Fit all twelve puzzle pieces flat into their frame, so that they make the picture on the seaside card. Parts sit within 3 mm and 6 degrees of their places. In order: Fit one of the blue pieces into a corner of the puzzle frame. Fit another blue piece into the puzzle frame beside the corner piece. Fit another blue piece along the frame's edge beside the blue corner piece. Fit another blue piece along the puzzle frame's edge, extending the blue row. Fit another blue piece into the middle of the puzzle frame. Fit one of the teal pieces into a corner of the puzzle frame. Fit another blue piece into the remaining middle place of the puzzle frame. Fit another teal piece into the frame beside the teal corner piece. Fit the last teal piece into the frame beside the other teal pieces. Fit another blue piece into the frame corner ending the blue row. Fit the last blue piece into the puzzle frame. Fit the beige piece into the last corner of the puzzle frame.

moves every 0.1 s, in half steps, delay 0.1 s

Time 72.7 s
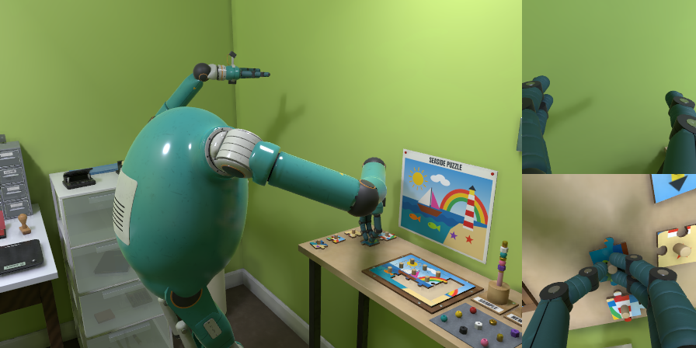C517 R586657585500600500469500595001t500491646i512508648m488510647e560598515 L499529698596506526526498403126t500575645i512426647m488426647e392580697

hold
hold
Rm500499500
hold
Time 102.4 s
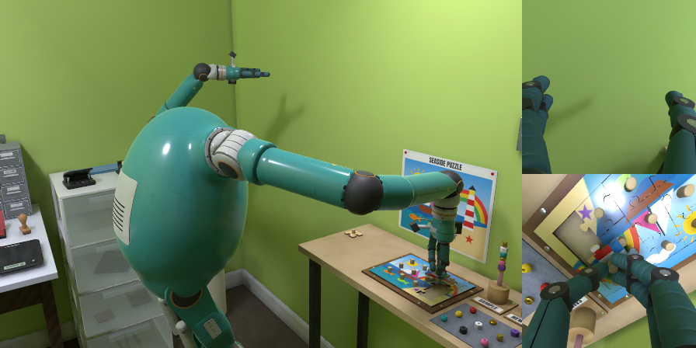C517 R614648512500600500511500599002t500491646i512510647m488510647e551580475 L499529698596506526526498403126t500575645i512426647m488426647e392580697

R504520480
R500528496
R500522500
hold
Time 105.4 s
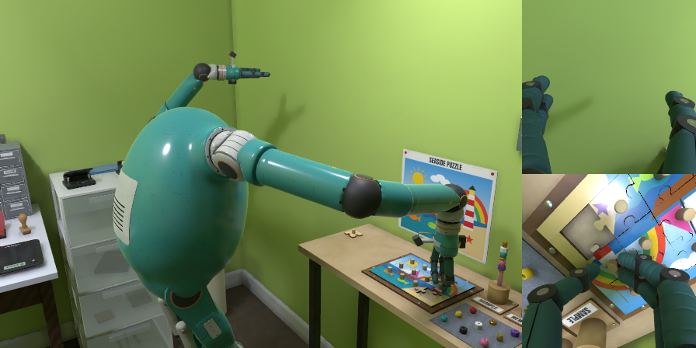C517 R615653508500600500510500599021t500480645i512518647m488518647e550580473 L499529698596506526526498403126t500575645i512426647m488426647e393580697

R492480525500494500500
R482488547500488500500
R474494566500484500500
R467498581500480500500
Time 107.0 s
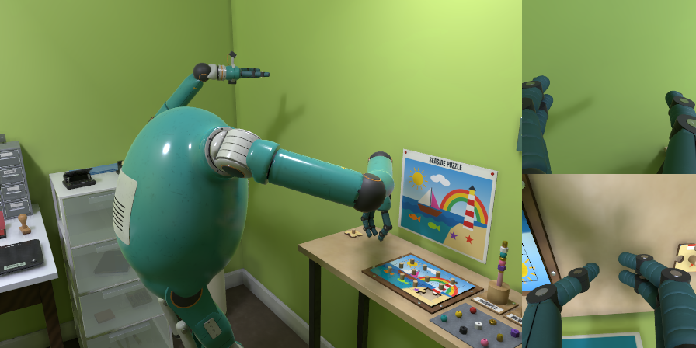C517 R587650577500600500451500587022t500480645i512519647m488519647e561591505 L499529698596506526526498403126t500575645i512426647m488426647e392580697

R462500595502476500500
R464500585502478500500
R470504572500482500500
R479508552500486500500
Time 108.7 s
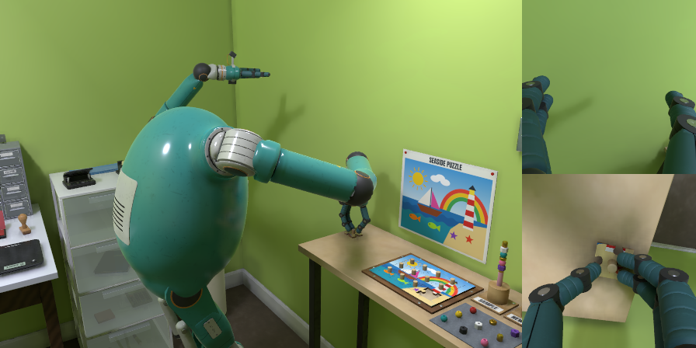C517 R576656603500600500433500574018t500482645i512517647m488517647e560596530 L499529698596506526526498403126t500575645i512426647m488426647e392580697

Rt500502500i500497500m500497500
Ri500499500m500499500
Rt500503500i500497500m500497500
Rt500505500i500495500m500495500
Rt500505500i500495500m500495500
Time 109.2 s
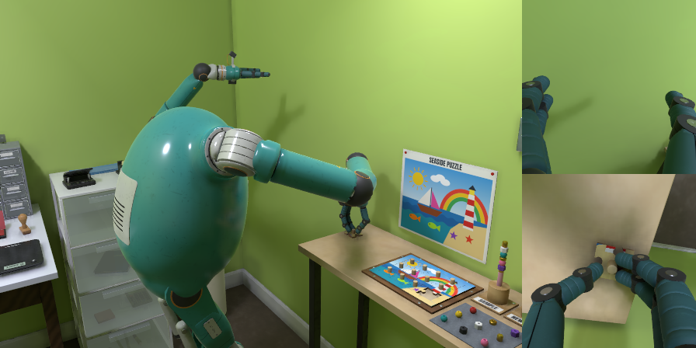C517 R576657603500600500433500574010t500486645i512513647m488513647e560596530 L499529698596506526526498403126t500575645i512426647m488426647e392580697

Rt500505500i500495500m500495500
Rt500505500i500495500m500494500
Rt500501500i500494500m500494500
Rt500501499i500498499m500498499
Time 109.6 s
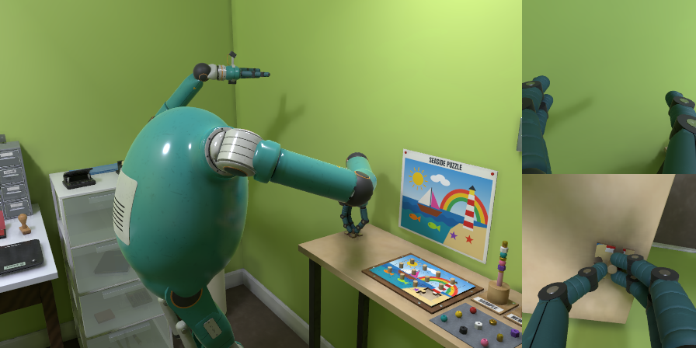C517 R576657603500600500433500574002t500490646i512509647m488508648e560596530 L499529698596506526526498403126t500575645i512426647m488426647e392580697

R500500500t500502499
hold
hold
R500488500
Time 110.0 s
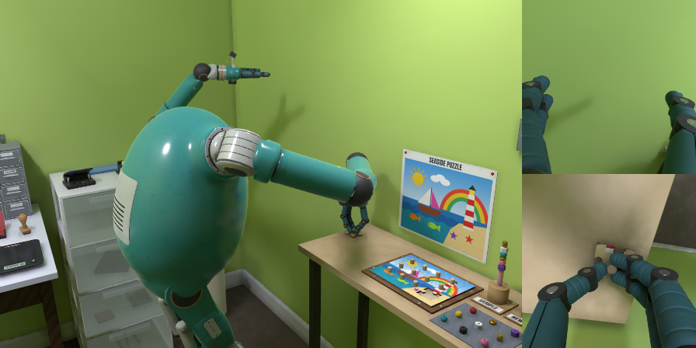C517 R576657603500600500433500574002t500490646i512509647m488509647e560596530 L499529698596506526526498403126t500575645i512426647m488426647e392580697

R500478498
R503468490500510500500
R506464476500520500500
R512468459500536500500e510484459
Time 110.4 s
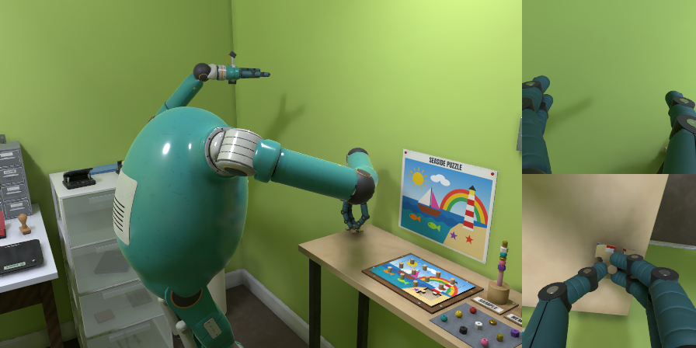C517 R577652601500600500437500577002t500490646i512509647m488509647e561595529 L499529698596506526526498403126t500575645i512426647m488426647e392580697

R515480443500550500500
R518492429500562500500
R523498422500570500500
R523500418500572500500
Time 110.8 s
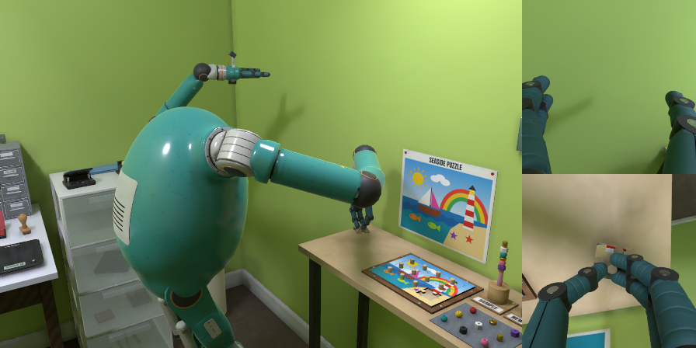C517 R581648586500600500479500598002t500490646i512509647m488509647e561593513 L499529698596506526526498403126t500575645i512426647m488426647e392580697

R523500418498572500500
R523500418498574500500
R521500420500574500500
R521500420500574500500
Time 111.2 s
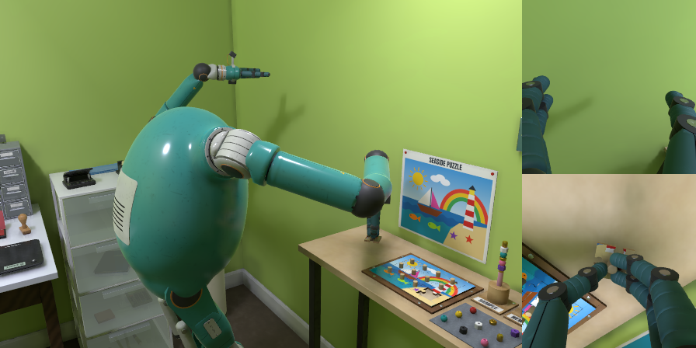C517 R586648568501600500533500594002t500490646i512509647m488509647e559593498 L499529698596506526526498403126t500575645i512426647m488426647e392580697

R523500418500574500500
R523500420498574500500
R523500420498572500500
R523500420500572500500e479480444
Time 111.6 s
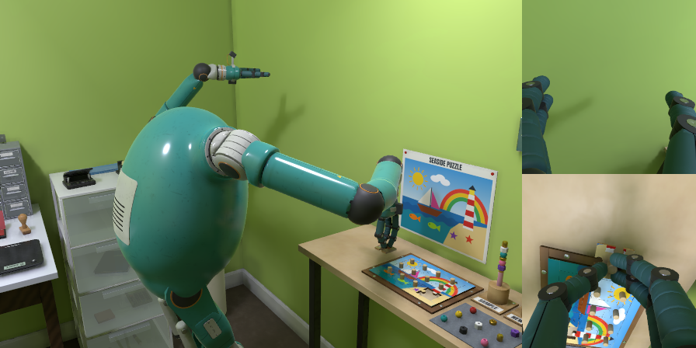C517 R590648553500600500574500568002t500490646i512509647m488509647e555592488 L499529698596506526526498403126t500575645i512426647m488426647e392580697

R523500420500574500500e479478446
R525500420500574500500
R523502420500574500500
R525500420498572500500
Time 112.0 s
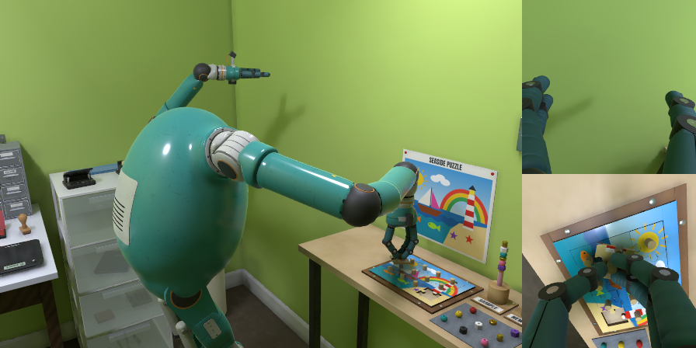C517 R596648533500600500599500512002t500490646i512509647m488509647e549587474 L499529698596506526526498403126t500575645i512426647m488426647e393580697

R523500420498572500500
R525500420500574500500
R525500420500572500500
R520502428498566500500
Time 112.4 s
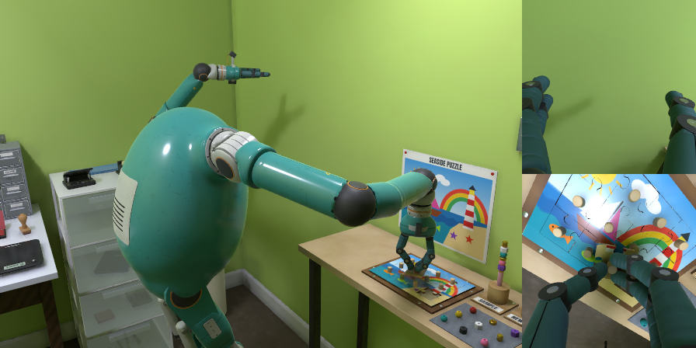C517 R601648515500600500591500458002t500490646i512509647m488509647e544583467 L499529698596506526526498403126t500575645i512426647m488426647e393580697

R517502439498556498500
R514504455500540498500
R511510471500526500500
R505520486498514500500
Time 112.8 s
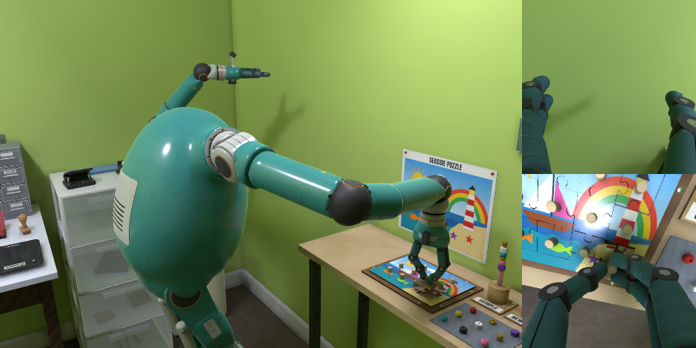C517 R604649505500600500573500431002t500490646i512509647m488509647e542582464 L499529698596506526526498403126t500575645i512426647m488426647e393580697

R500528496
R500520500500500500500
hold
hold
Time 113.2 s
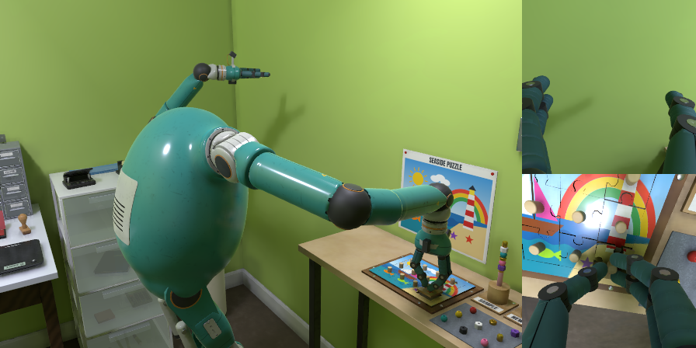C517 R605653504500600500571500430002t500490646i512509647m488509647e542584464 L499529698596506526526498403126t500575645i512426647m488426647e393580697

hold
R498504500
R498506500
R498506500
R500506500
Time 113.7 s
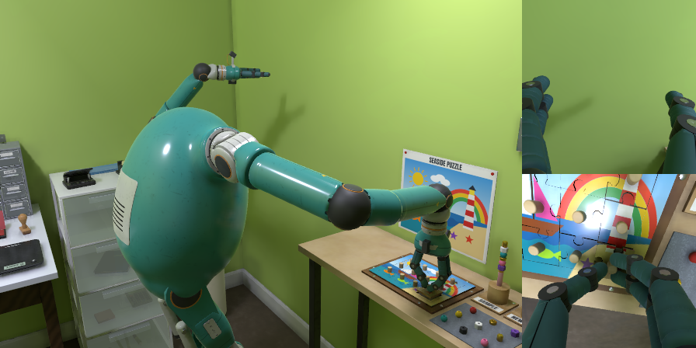C517 R604654504500600500571500430002t500490646i512509647m488509647e542584464 L499529698596506526526498403126t500575645i512426647m488426647e393580697

R500508500
R500508500
R500510500
R500512500
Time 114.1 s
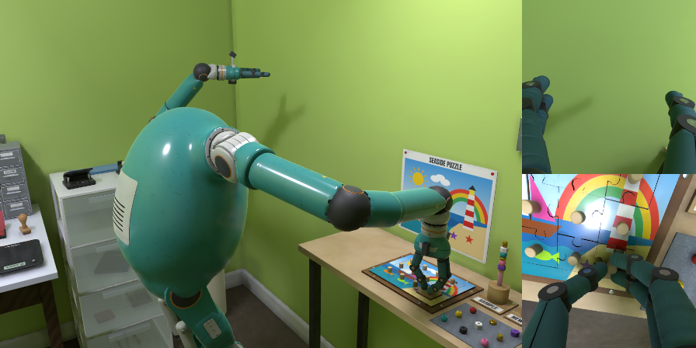C517 R604655504500600500571500430002t500490646i512509647m488509647e542585465 L499529698596506526526498403126t500575645i512426647m488426647e393580697

hold
hold
hold
R498502498500502500500
hold
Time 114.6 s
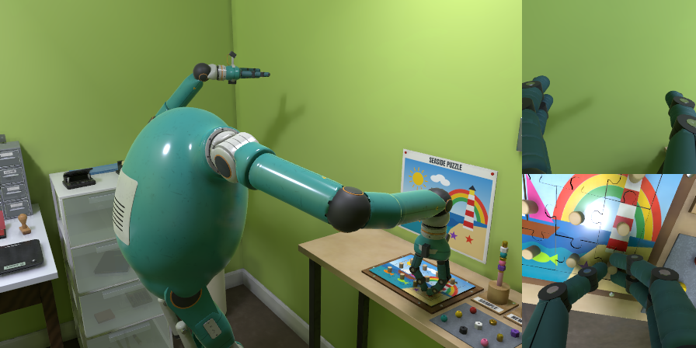C517 R604656504500600500571500429002t500490646i512509646m488509647e542585465 L499529698596506526526498403126t500575645i512426647m488426647e393580697

Rt500500499i500501500m500501500
Rt500496500i500504500m500504500
Rt500494500i500506500m500506500
Ri500506500m500506500
hold
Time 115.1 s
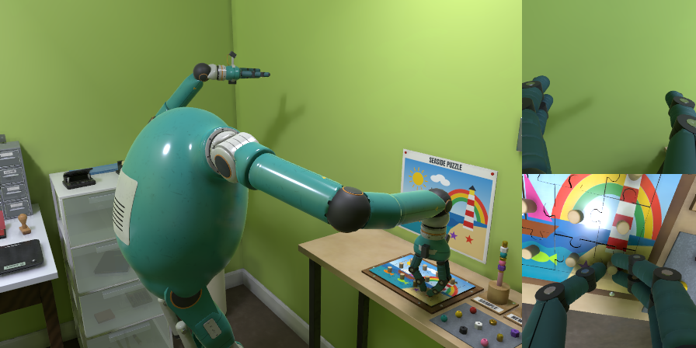C517 R604657504500600500571500429010t500486646i512513646m488513647e542585465 L499530698596506526526498403126t500575645i512426647m488426647e393580697

hold
hold
R500496500t500496500i500503500m500503500
R500482500
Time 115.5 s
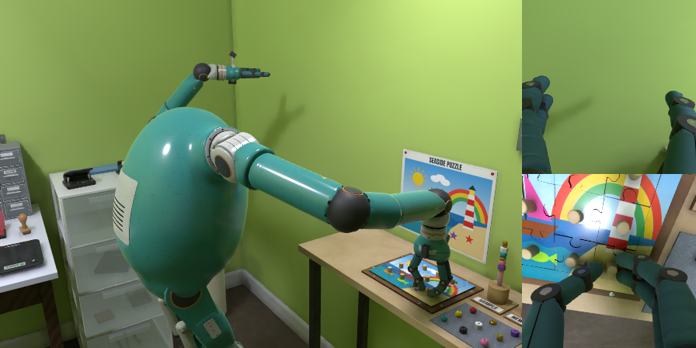C517 R604656504500600500571500429015t500484646i512516646m488516647e542585465 L499529698596506526526498403126t500575645i512426647m488426647e393580697

R502466502t500496500i500503500m500503500
R503456514t500490500i500511500m500511500
R506450529t500482500i500518500m500518500
R508450549t500476500i500524500m500524500
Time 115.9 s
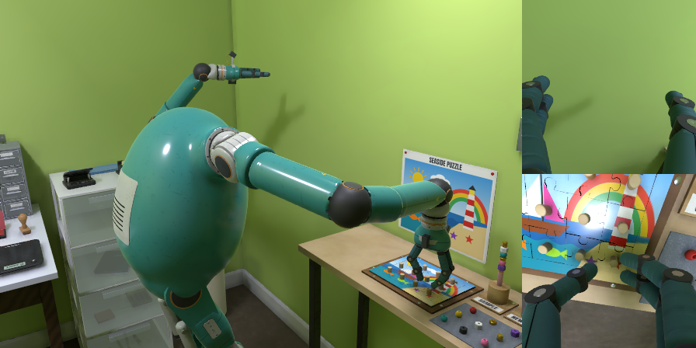C517 R605647507500600500571500429037t500472646i512526647m488526647e543582465 L499529698596506526526498403126t500575645i512426647m488426647e393580697

R510456565t500474500i500527500m500527500
R512464573t500473500i500528500m500528500
R512470571t500473499i500527499m500528499
R509478555t500479500i500519500m500521499
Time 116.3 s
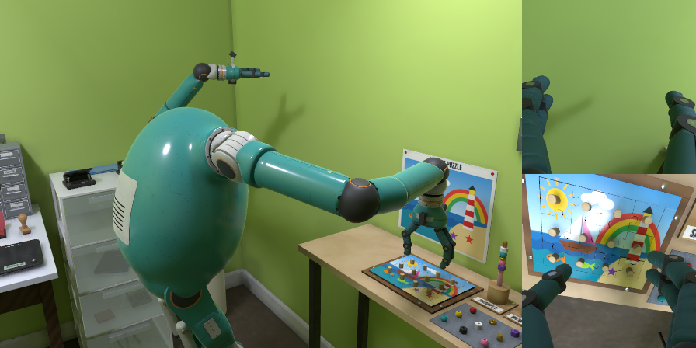C517 R607640520500600500571500429095t500443646i512556647m488556648e548583471 L499529698596506526526498403126t500575645i512426647m488426647e393580697

R505486537t500488500i500514499m500514499
R502492518t500494500
R501498506500498500500t500497499
hold
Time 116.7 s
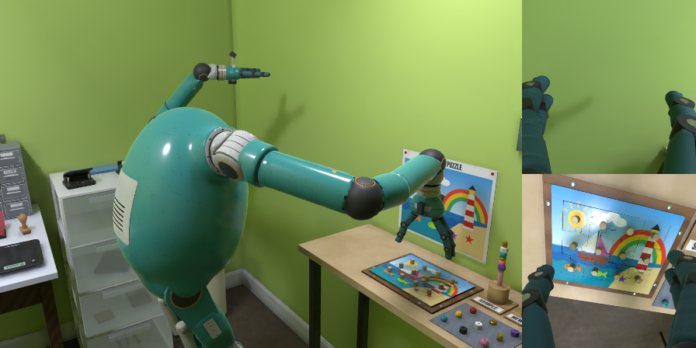C517 R608637527500600500571500429126t500426646i512574646m488574646e552584477 L499529698596506526526498403126t500575645i512426647m488426647e393580697

hold
R498496500501500494500
R494492499501500488500e488484479
R488484499502500480500
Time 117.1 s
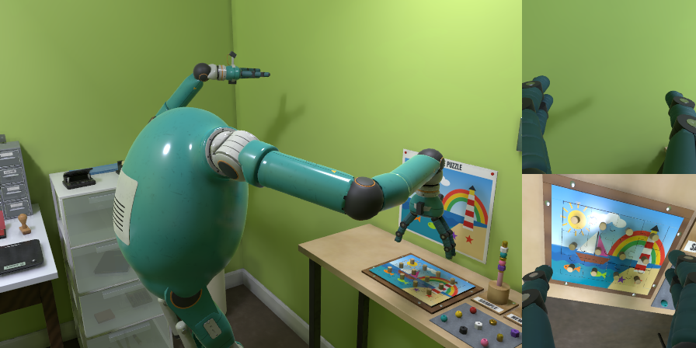C517 R608637527503600500571498430126t500425645i512574646m488574646e552584477 L499530698596506526526498403126t500575645i512426647m488426647e393580697

R484478497502502472500
R478478498501500466500
R478472498501500462500
R478470500502500460500
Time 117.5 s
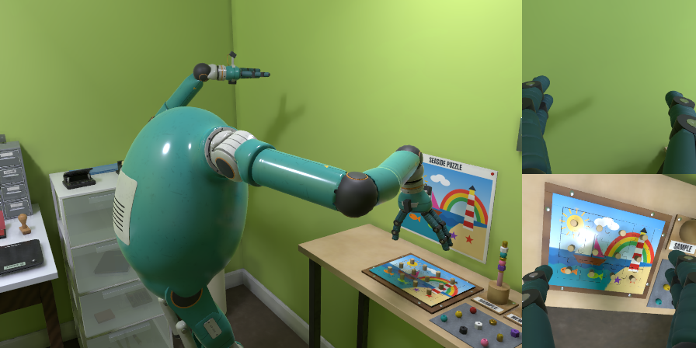C517 R604632526525597500569482430126t500425645i512574646m488574646e546578468 L499530698596506526526498403126t500575645i512426647m488426647e392580697

R476470500504500460500
R476472500504500460500
R478474498502500460500
R482476500501500464500
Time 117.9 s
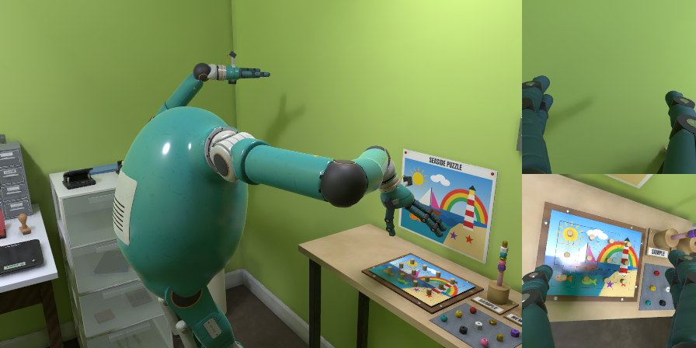C517 R600624526556583501559461429126t500425645i512574646m488574646e537567457 L499529698596506526526498403126t500575645i512426647m488426647e392580697

R484478501503500470500
R488484499502500478500
R492490499501498486500
R496496500501500492500
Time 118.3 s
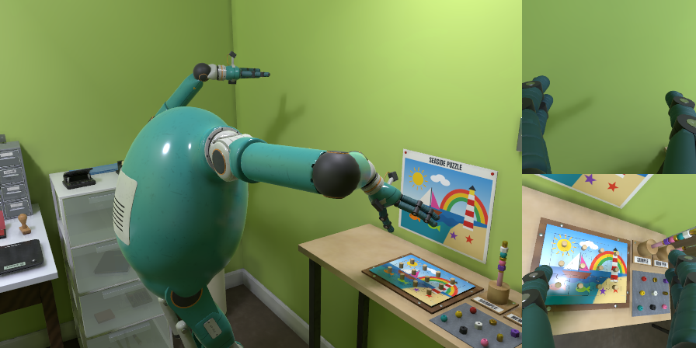C517 R597620526570572503552453429126t500425645i512574646m488574646e533563455 L499529698596506526526498403126t500575645i512426647m488426647e392580697

Re500494502
hold
hold
hold
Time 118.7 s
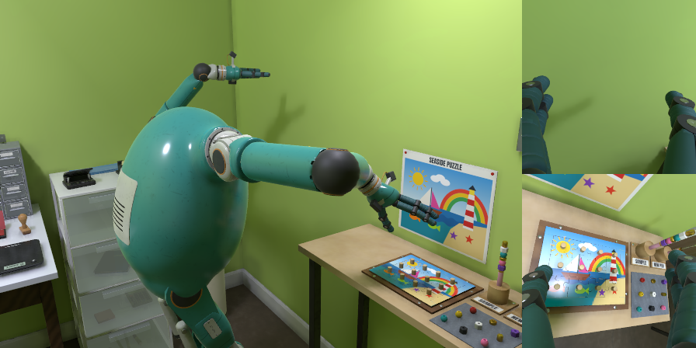C517 R597620526571570503550452428126t500425645i512574646m488574646e534562455 L499530698596506526526498403126t500575645i512426647m488426647e392580697

hold
hold
hold
hold
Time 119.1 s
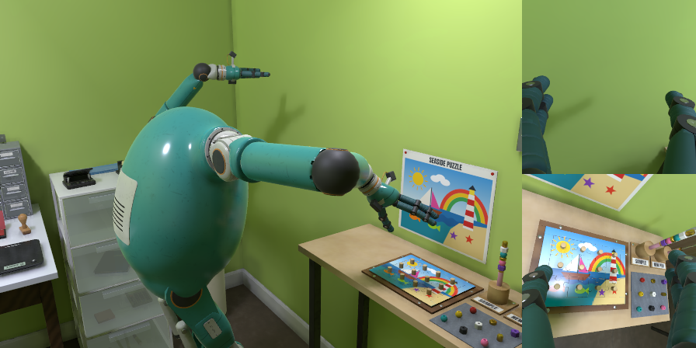C517 R597620526571571503551452428126t500425645i512574646m488574646e534562455 L499529698596506526526498403126t500575645i512426647m488426647e392580697

hold
hold
hold
hold
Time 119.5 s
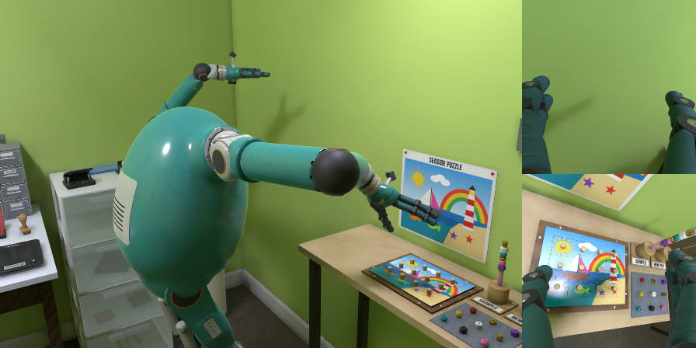C517 R597620526571571503551452428126t500425645i512574646m488574646e534562455 L499529698596506526526498403126t500575645i512426647m488426647e392580697

done
